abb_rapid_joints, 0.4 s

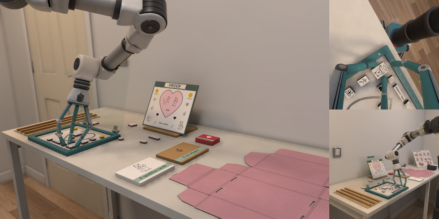R joints -7 81 -32 116 -96 63 140, 218 -292 29, -20 28 -94, 43 88 17, 40, tips 0 -26 200, 22 13 199, -23 14 200. Torso joints 498. Base. Camera -887 -423 394, 95 -20 -23, -22 -98 -4
MoveAbsJ [-6.8,81.0,-31.7,116.4,-96.0,62.9,140.0], vmax, fine, tool0;
g_MoveTo 40.0;
Set_thumb [0.0,-26.4,199.6];
Set_index [22.1,12.8,199.0];
Set_middle [-23.2,14.3,199.8];
Set_torso [498.2];
Set_base [0.0,0.0,0.0];

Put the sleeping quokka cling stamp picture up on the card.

MoveAbsJ [-10.5,98.0,-34.2,116.2,-79.8,51.4,131.2], vmax, fine, tool0;
g_MoveTo 40.1;
Set_thumb [0.0,-26.2,199.6];
Set_index [23.1,13.9,200.0];
Set_middle [-23.0,14.0,199.8];
Set_base [0.0,-0.2,0.0];
